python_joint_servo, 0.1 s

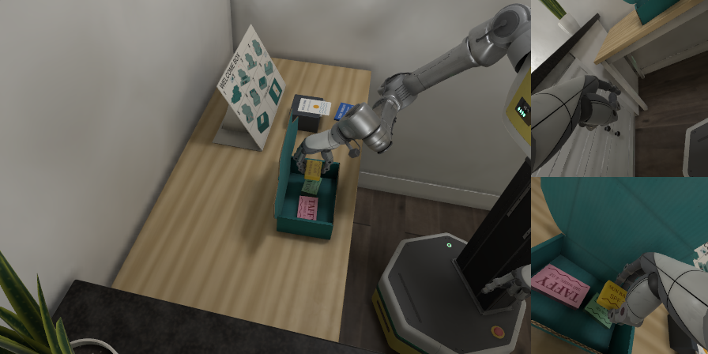R joints 25 31 -42 114 4 -97 72, 597 -203 884, 1 -1 -100, 93 -37 1, 43, tips 13 19 134, 25 78 136, 6 79 135, -11 79 131. L joints -8 67 -95 136 -56 -79 106, 169 247 801, 9 1 -100, -100 0 -9, 0, tips 27 -85 102, 31 -119 131, 5 -44 69, -11 -40 63. Torso joints 785. Base. Camera 895 598 1806, -12 -65 -75, -98 18 0
right.servo_j([0.441, 0.537, -0.741, 1.986, 0.073, -1.700, 1.256])
right.gripper.move(0.043)
right.move_thumb(0.013, 0.019, 0.134)
right.move_index(0.025, 0.078, 0.136)
right.move_middle(0.006, 0.079, 0.135)
right.move_ring(-0.011, 0.079, 0.131)
left.servo_j([-0.143, 1.163, -1.662, 2.372, -0.985, -1.373, 1.855])
left.gripper.move(0.000)
left.move_thumb(0.027, -0.085, 0.102)
left.move_index(0.031, -0.119, 0.131)
left.move_middle(0.005, -0.044, 0.069)
left.move_ring(-0.011, -0.040, 0.063)
torso.move(0.785)
base.move(0.000, 0.000, 0.000)

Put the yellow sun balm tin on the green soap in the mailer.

right.servo_j([0.432, 0.535, -0.746, 1.973, 0.063, -1.681, 1.259])
right.gripper.move(0.029)
right.move_thumb(0.013, 0.034, 0.132)
right.move_index(0.025, 0.071, 0.134)
right.move_middle(0.006, 0.074, 0.134)
right.move_ring(-0.011, 0.077, 0.131)
left.move_thumb(0.028, -0.086, 0.101)
left.move_index(0.031, -0.118, 0.131)
left.move_middle(0.006, -0.044, 0.070)
